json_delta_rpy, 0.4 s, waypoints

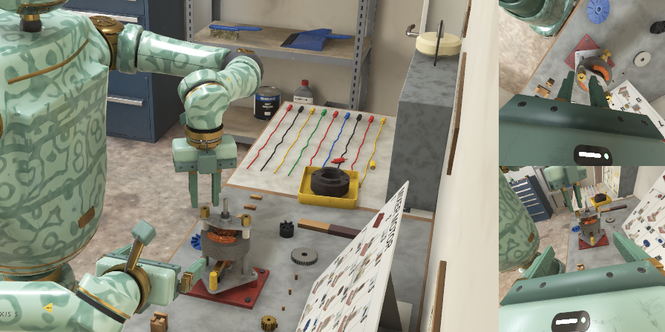R 432 -223 211, -4 95 -30, 100 4 0, 110. L 407 12 184, 0 -1 -100, 87 50 0, 28. Base. Camera 818 -995 823, -27 84 -46, 95 32 2

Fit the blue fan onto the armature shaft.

{"right": {"position": {"x": 0.1, "y": 0.3, "z": -0.2}}, "left": {"position": {"x": -16.4, "y": 38.7, "z": -35.0}, "rotation": {"roll": 0.0, "pitch": -0.1, "yaw": 20.6}, "grip": 0.69}}
